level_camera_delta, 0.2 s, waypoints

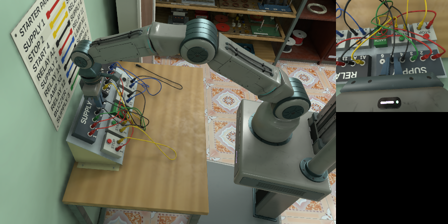R -216 734 642, 5 100 0, -6 0 -100, 10. Base. Camera 1692, 4 77 64, 100 -6 0

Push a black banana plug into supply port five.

R493509501500500501490 B500500500
